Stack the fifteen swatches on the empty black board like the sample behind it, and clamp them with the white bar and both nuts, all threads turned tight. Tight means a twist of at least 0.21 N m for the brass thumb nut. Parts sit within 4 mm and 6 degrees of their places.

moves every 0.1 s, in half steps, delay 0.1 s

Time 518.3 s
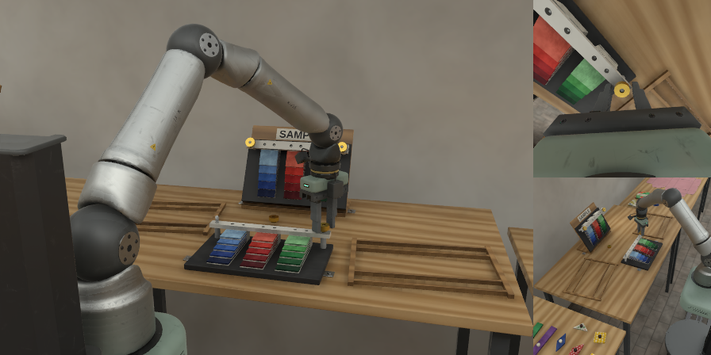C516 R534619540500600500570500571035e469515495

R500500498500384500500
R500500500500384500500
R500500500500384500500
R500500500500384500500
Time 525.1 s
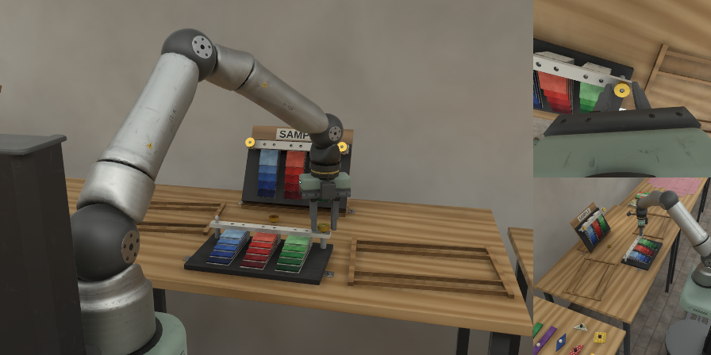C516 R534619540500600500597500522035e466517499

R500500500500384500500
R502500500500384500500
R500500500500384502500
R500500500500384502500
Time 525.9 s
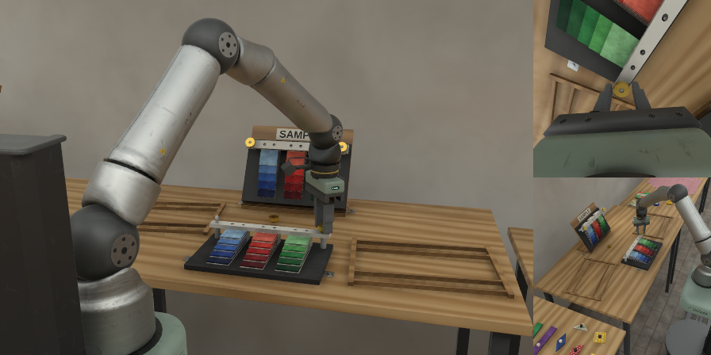C516 R534619540500600500456500590035e478512488

R500500500500384500500
R500500500500384500500
R500500500500384500500
R500500500500384500500
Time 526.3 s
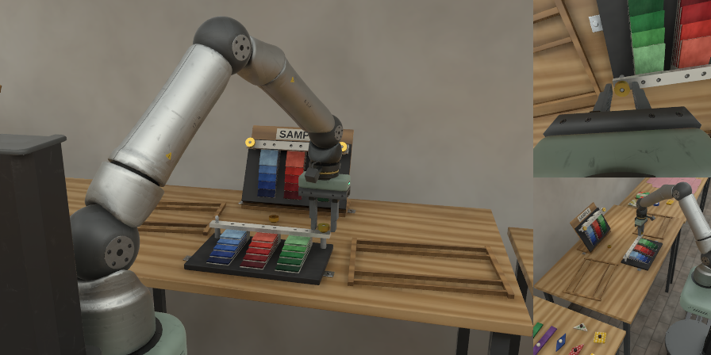C516 R534619540500600500402500522035e483512482

R500500500500384500500
R500500500500382500500
R500500500500384500500
R500500500500384500500
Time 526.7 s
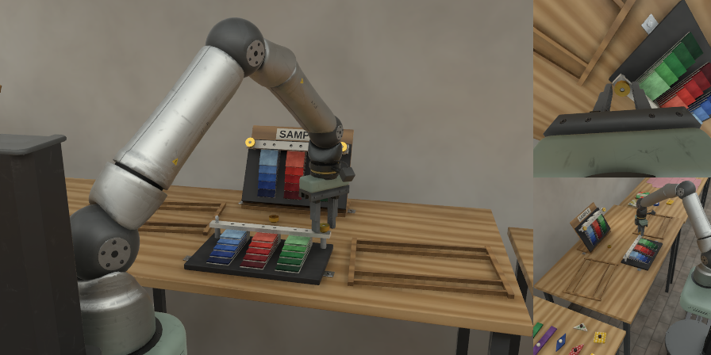C516 R534619540500600500422500437035e489512477

R500502500500384500500
R500502500500384500500
R500500500500384500500
R500500498500384500500
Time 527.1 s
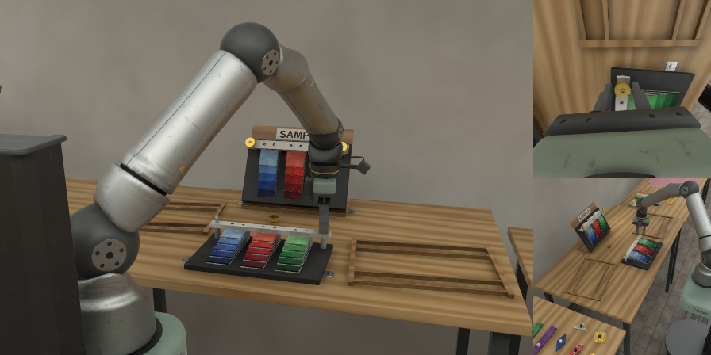C516 R534619540500600500501500400035e495514472

R500500500500390500500
R500500500500428500500
R500500500500474500483
hold
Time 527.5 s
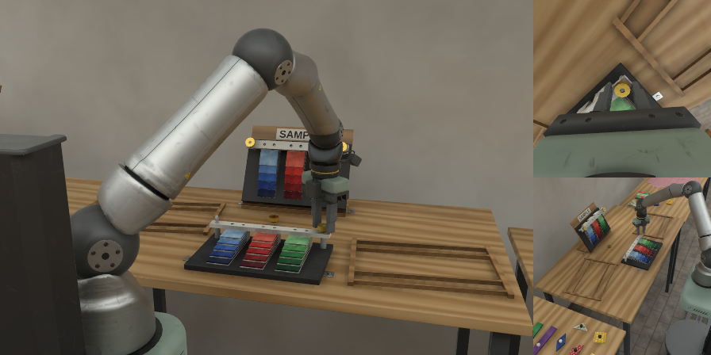C516 R534619540500600500562500421031e500517468

hold
hold
R500500500500506500500
R500500500500546500500
R500500500500592500500
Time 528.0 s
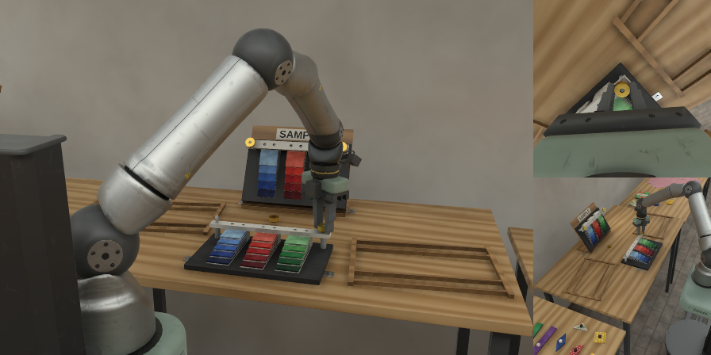C516 R534619540500600500560500420026e500517468

R500500500500612500500
R500500500500614500500
R500500500500616500500
R500500500500616500500
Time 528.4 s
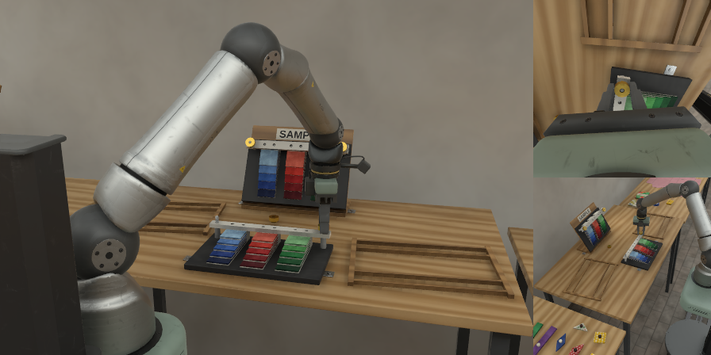C516 R534619539500600500486500401026e495514473

R500500500500616500500
R500500500500616500500
R500500500498616500500
R500500500498616500500
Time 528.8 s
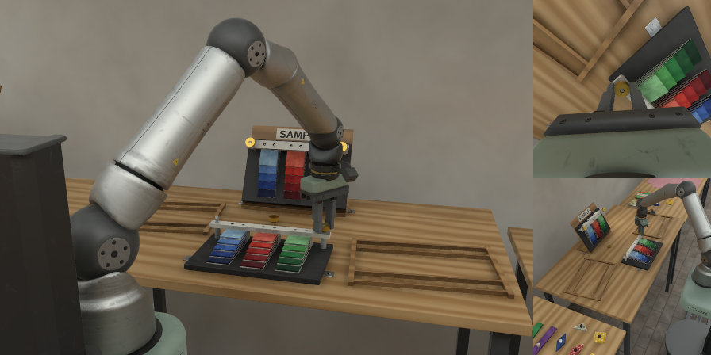C516 R534619539500600500414500449026e489512478

R500500502500618500500
R500500502500618500500
R500500500500616500500
R500500500500616500500
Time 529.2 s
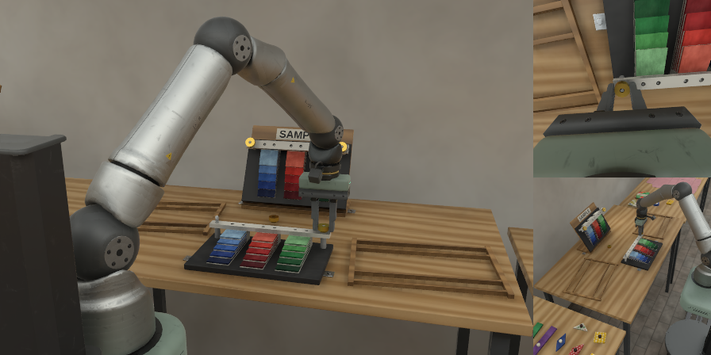C516 R534619539500600500407500536026e483512483

R500500500500616500500
R500500500500616500500
R500500500500616500500
R500500500500616500500
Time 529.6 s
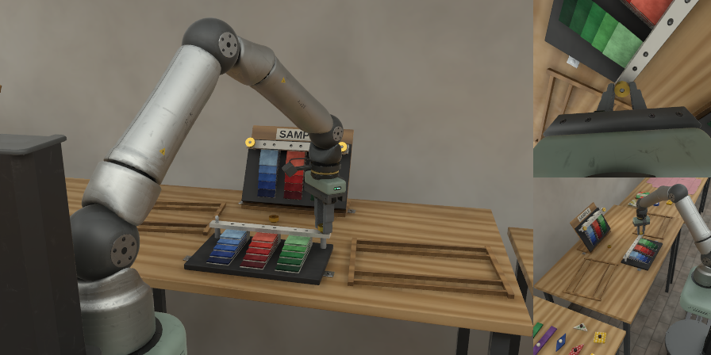C516 R534619540500600500470500595026e477512488

R500500500500616500500
R500500500500616500500
R500500500498616500500
R500500500498616500500
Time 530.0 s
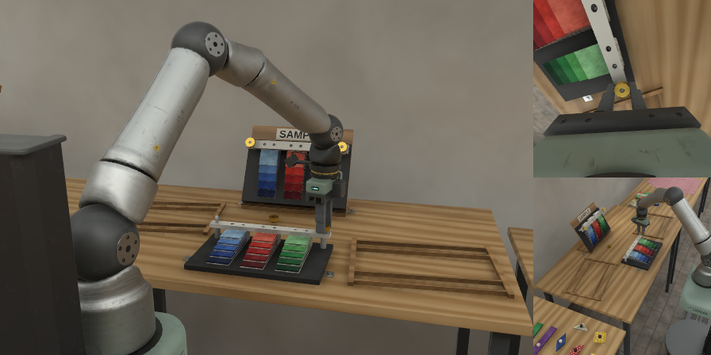C516 R534619540500600500555500583026e471514494

R500500500500616500500
R500500500500616500500
R500500500500616500500
R500500500500616500500
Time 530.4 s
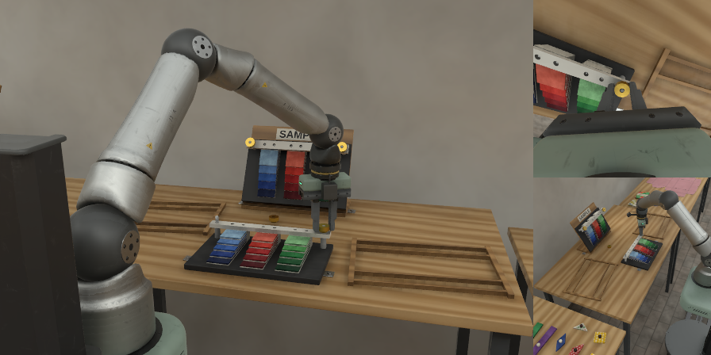C516 R534619540500600500600500509026e466517500

R500500500498616500500
R500500500498612500500
R500500500500572498504
R500500500500526498500
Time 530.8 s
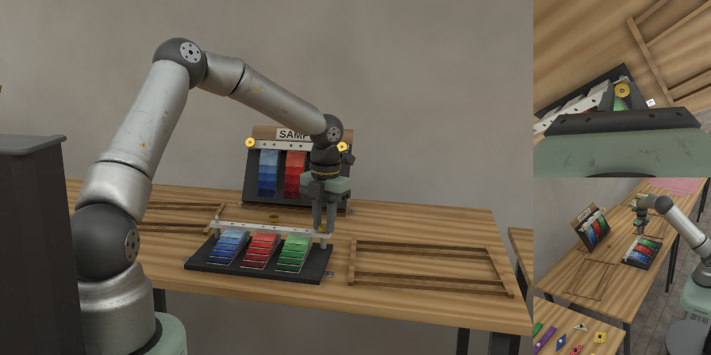C516 R534619540499600500570501429025e460521505

hold
hold
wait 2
R500500500498500500510
hold
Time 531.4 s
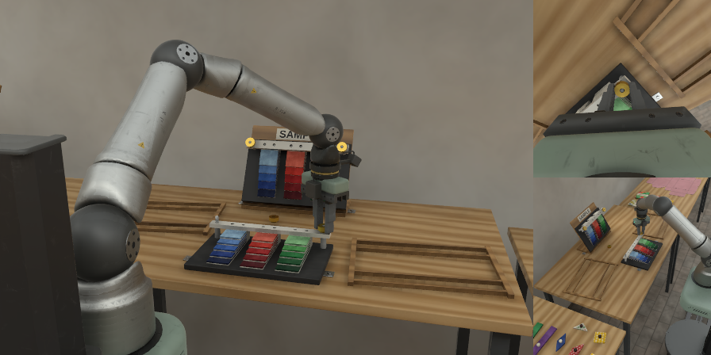C516 R534619540500600500561500421025e459522506

hold
hold
R500500500500476500500
R500500500500430500500
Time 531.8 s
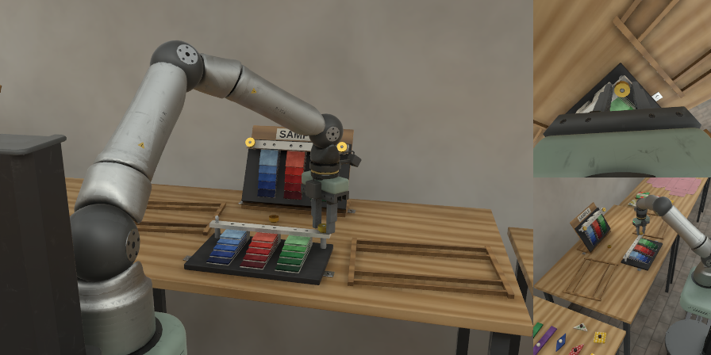C516 R534619540500600500561500421035e459522506

R500500498500396500500
R500500498500386500500
R500500500500384500500
R500500500500382502500
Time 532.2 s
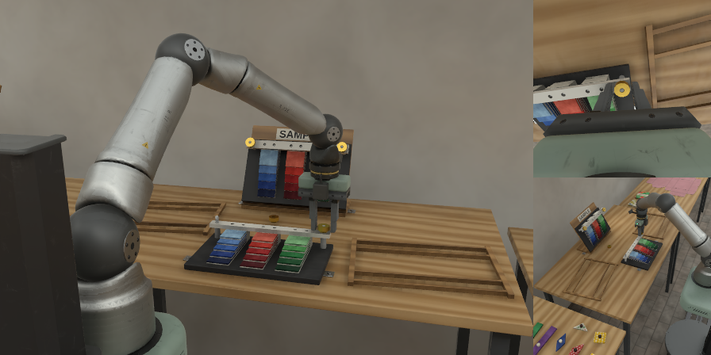C516 R534619539500600500598500478035e463518502

R500500500500384502500
R500498500500384500500
R500500500500384500500
R500500500500384500500
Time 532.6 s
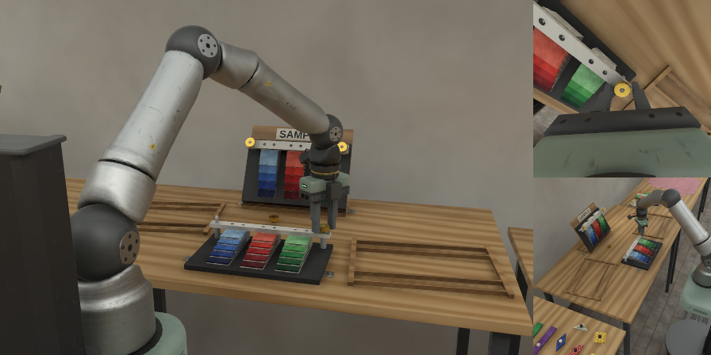C516 R534619539500600500578500563035e469515496

R500500500500384500500
R500500500500384500500
R500500500500384502500
R500500500500384502500
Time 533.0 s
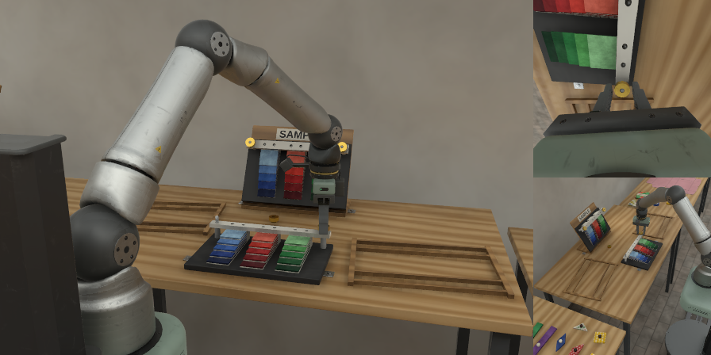C516 R534619540501600500499500600035e475513490

R500500500500384500500
R500500500500384500500
R500500500500384500500
R500500500500384500500
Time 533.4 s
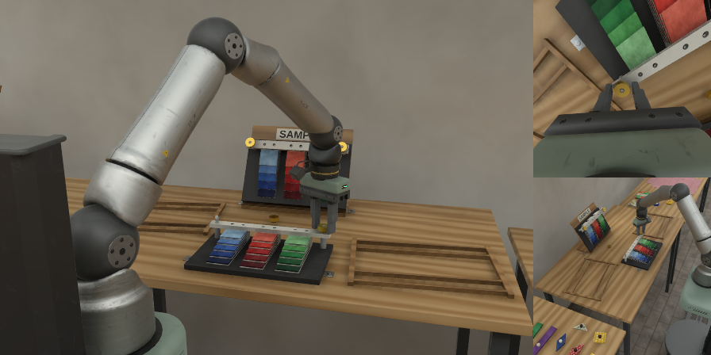C516 R534619540500600500422500562035e481512485

R500500500500384500500
R500500500500384500500
R500500500500384500500
R500500500500384500500
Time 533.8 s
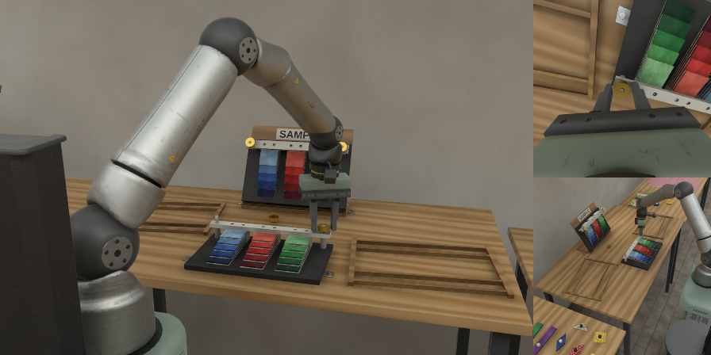C516 R534619540500600500403500478035e487512480

R500500500500384500500
R500500500500384500500
R500500500500384500500
R500500500500384500500
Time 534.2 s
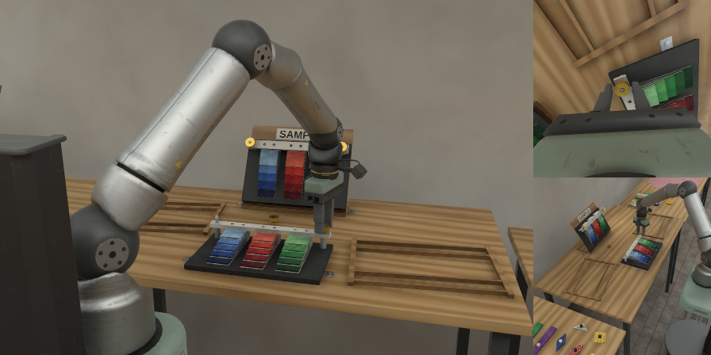C516 R534619540500600500457500410035e493513475

R500500500500384500500
R500502500500384500500
R500500500500406500500
R500500500500454500500
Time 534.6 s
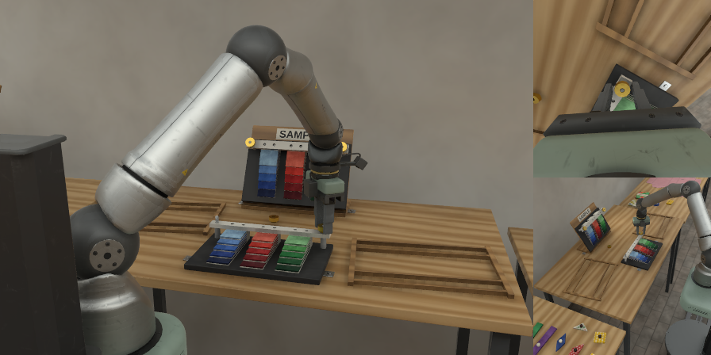C516 R534619540500600500544500410035e499516470

R500500500500488500483
R500500500
hold
hold
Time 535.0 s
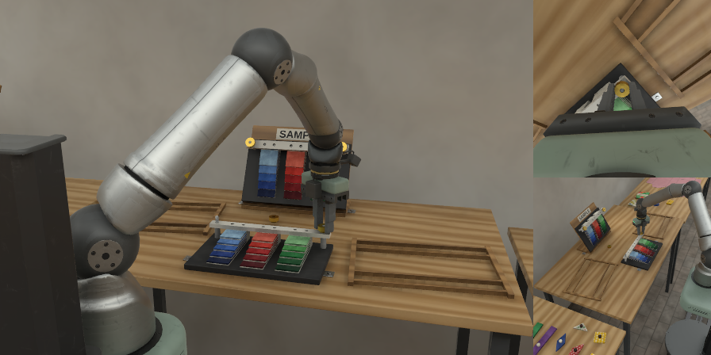C516 R534619540500600500562500421025e500516468

R500500500500524500500
R500500500500570500500
R500500500502602500504
R498500500502614500500
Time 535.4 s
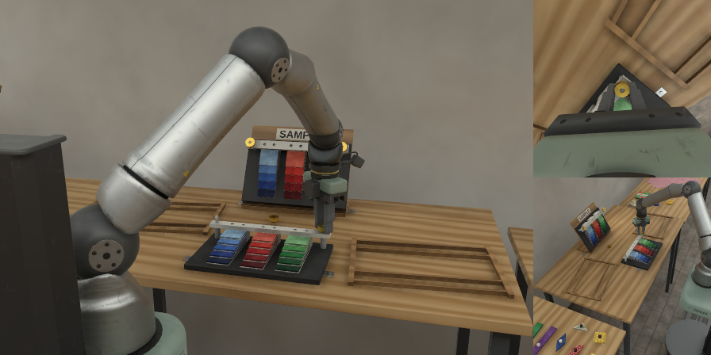C516 R534619540500600500540499409025e498516470

R498500500500616500500
R500500500500614500500
R500500500500614500500
R500500500500614500500
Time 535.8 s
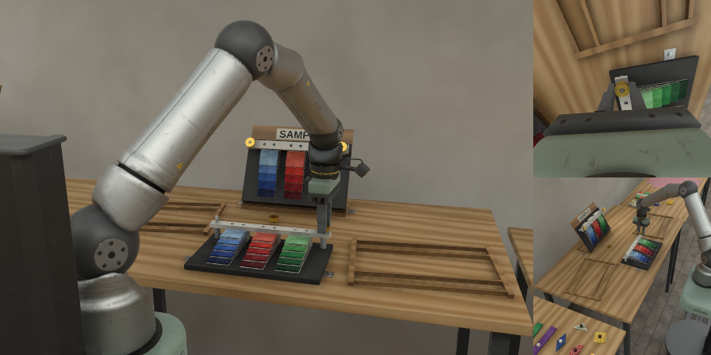C516 R534619539500600500455500411025e492513475

R500500502500614500500
R500500502500616500500
R500500502500616500500e481498519
R500500502500614500500
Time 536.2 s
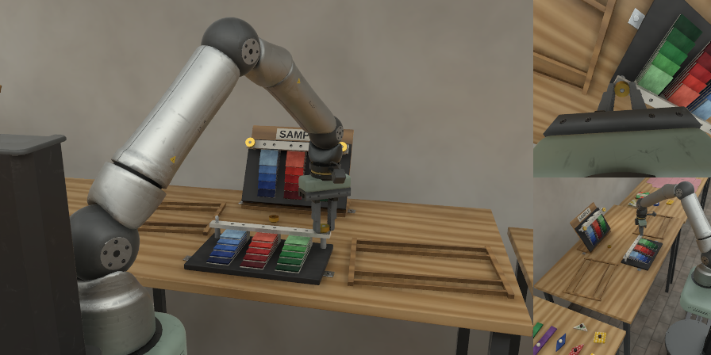C516 R534619539500600500402500478025e486512480

R500500502500616500500
R500500502500616500500
R500500502500614500500
R500500502500614500500
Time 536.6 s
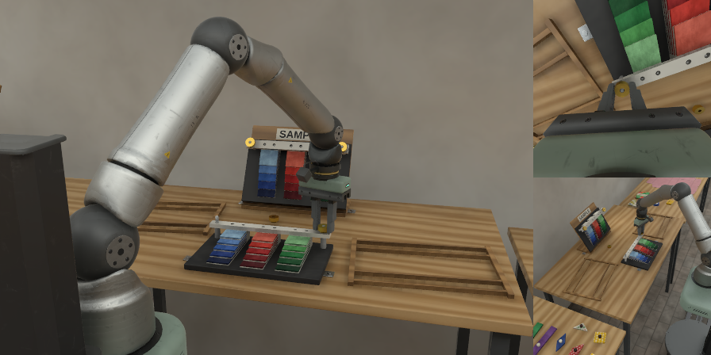C516 R534619539500600500422500562025e481512485

R500500500500616500500
R500500500500616500500
R500500500500614500500
R500500500500614500500
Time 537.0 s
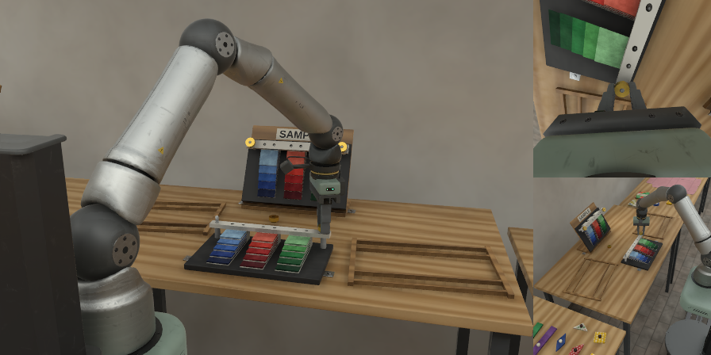C516 R534619540500600500499500600025e476513490

R500500500500616500500
R500500500500616500500
R500500500500614500500
R500500500500614500500
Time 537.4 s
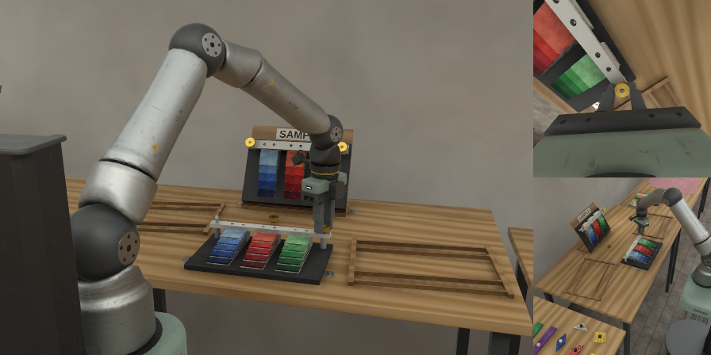C516 R534619540500600500577500564025e470515495

R500500500498616500500
R500500500498616500500
R500500500500614500500
R500500500500614500500
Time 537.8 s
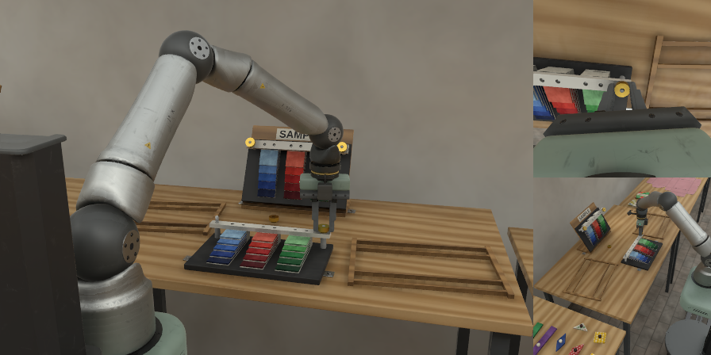C516 R534619540500600500598500481025e464518501

R500500500500594500500
R500500500500548500500
hold
hold
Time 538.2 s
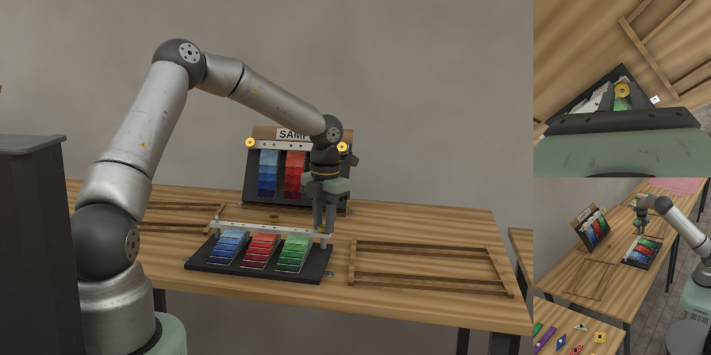C516 R534619540500600500567500426025e460521505

R500500500500534500500
R500500500500562500500e479524525
R500500500500546500500
hold
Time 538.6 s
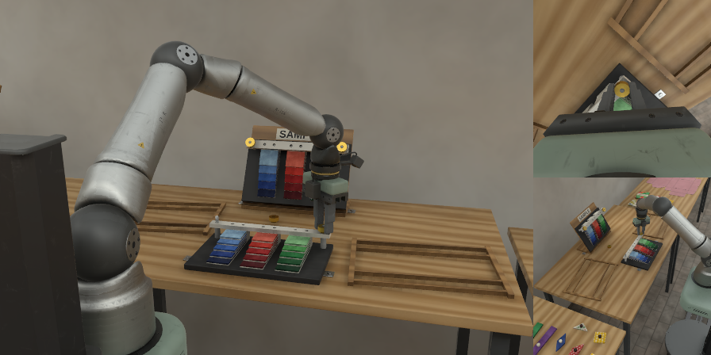C516 R534619540500600501549501413026e458524508

hold
R500500500500502500514
hold
hold
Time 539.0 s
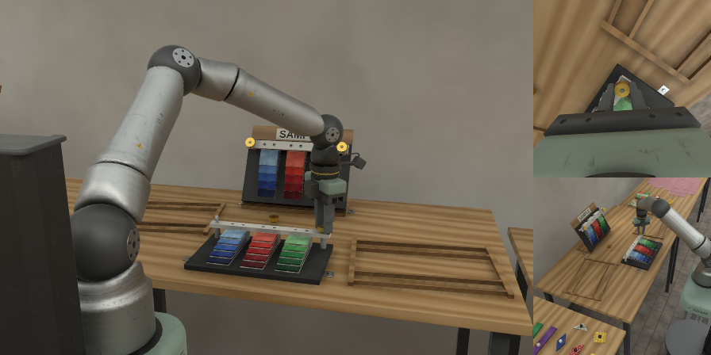C516 R534619540500600500542500409034e457524509

hold
R500498500
R500480500e490500502
R498464504500494500500e484496500
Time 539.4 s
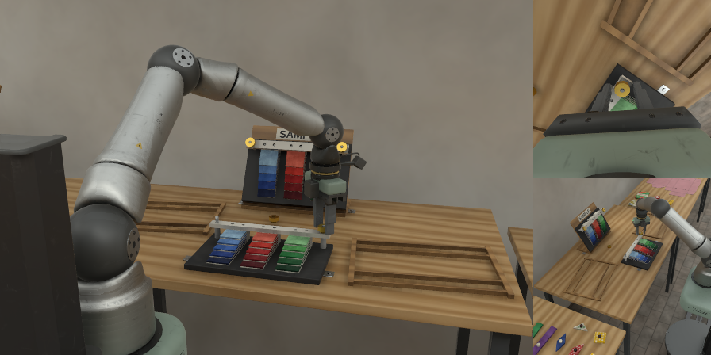C516 R534619540500600500542500409040e457524509

R485468522498456500500
R475480543498416500500
R472490555500398500500
R472496555502394500500
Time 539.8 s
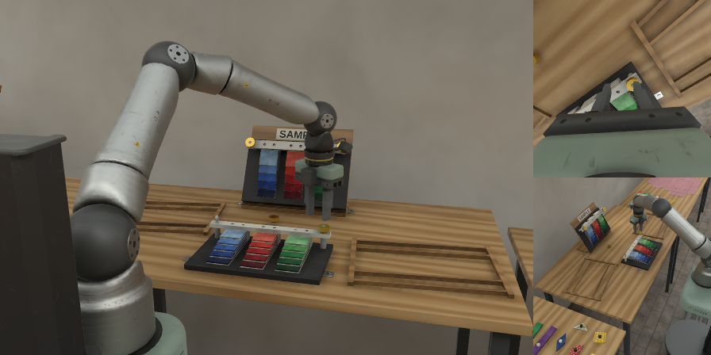C516 R530613546500600500576500435040e455523508

R472498551500392500500
R474500551500392500500
R474502551500392500500
R473504549500392500500
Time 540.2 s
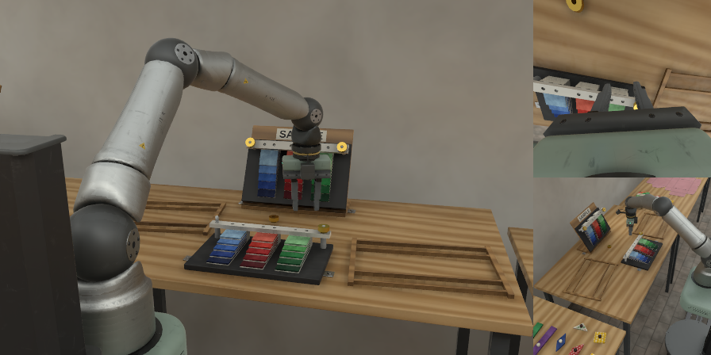C516 R524613558500600500599500513040e457521506

R473508549500392502500
R475512549500392502500
R475514547500392500500
R473514547500392500500
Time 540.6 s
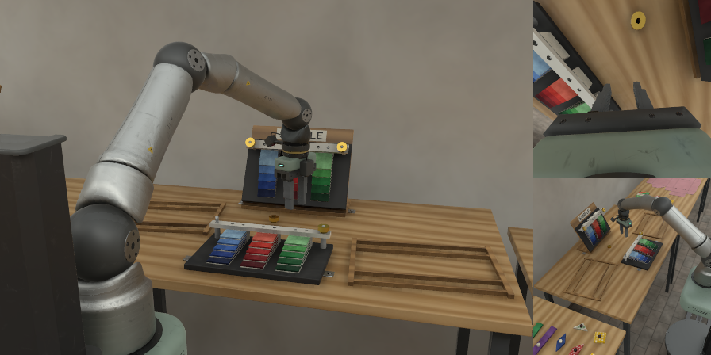C516 R518614568500600500557500582040e461523506

R475518547500392500500
R477520547502392500500
R473522547500392502500
R473522549500392500500
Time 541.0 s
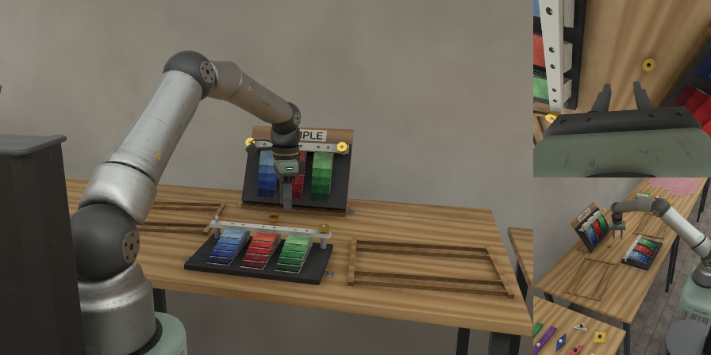C516 R512618579500600500477500597040e464527508

R474522551500394500500
R475520547500402500500
R481518535500424500500
R487512522500450500500
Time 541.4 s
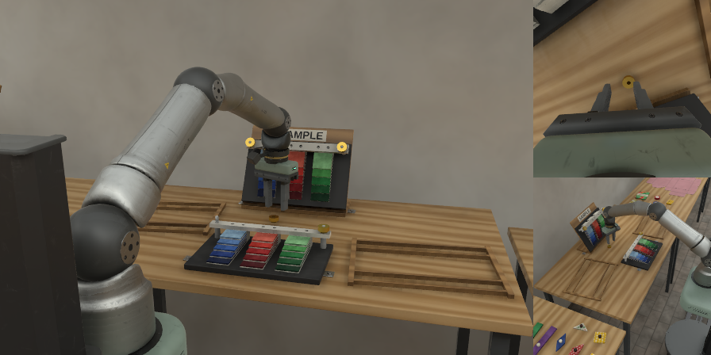C516 R507623589500600500416500554040e468535512

R492504512500476500500
R498502506500492500500
hold
hold
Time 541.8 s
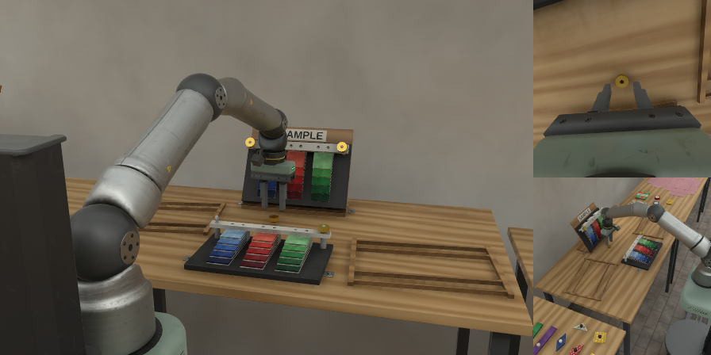C516 R505624592500600499408501538040e469538514

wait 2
R500526500502502502500
R500548500
R500544498
R498524500
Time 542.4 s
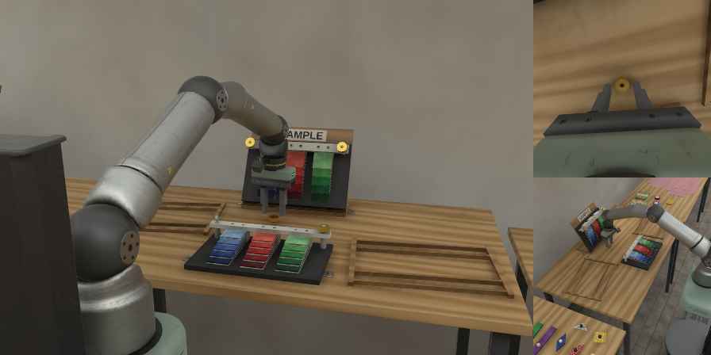C516 R506630592499600500408499539040e470540514

R500510500
hold
hold
R500500500500500500478
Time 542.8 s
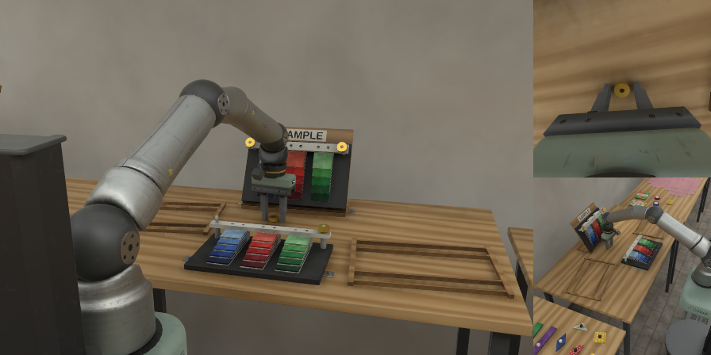C516 R505633592500600500408499539040e470542515

hold
hold
hold
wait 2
R500478500
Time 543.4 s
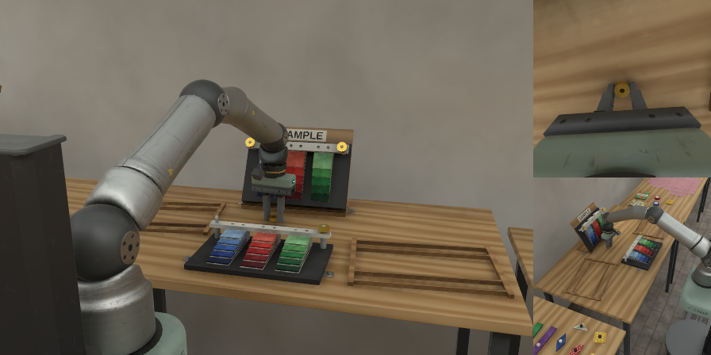C516 R505633592500600500408499539027e470542515

R498458498500492500500
R486454484500458500500
R471464473500422500500
R467468469500404498500e491444468
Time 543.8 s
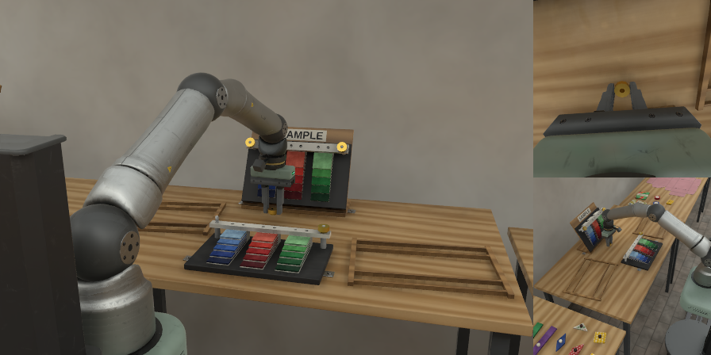C516 R504626590499600500403499526027e469536512

R465470467500398498500e493446466
R465470467500396500500
R469470467498396500500
R469476469498396500500
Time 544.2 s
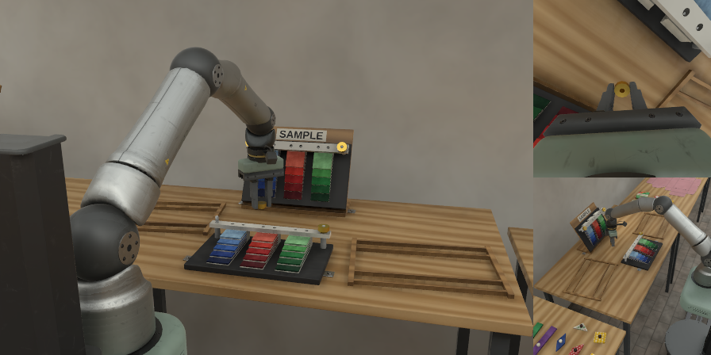C516 R497619583500600501413500451027e469524504

R465478469500396500500
R465480467500398500500
R465484465500398500500
R465490465500398500500
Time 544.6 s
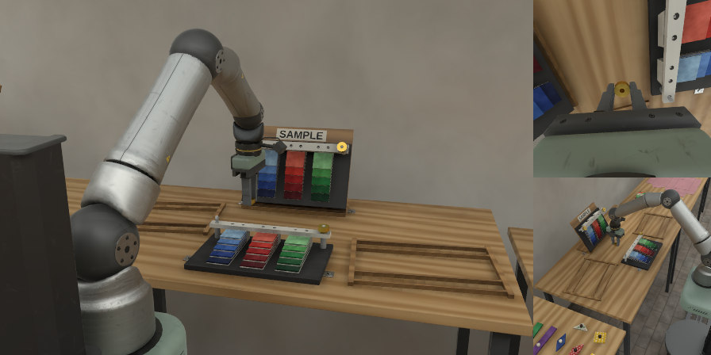C516 R489614576500600500474500403027e471516496

R465492465500396500500
R463494465500396500500
R461498463498398500500
R461500463500398500500
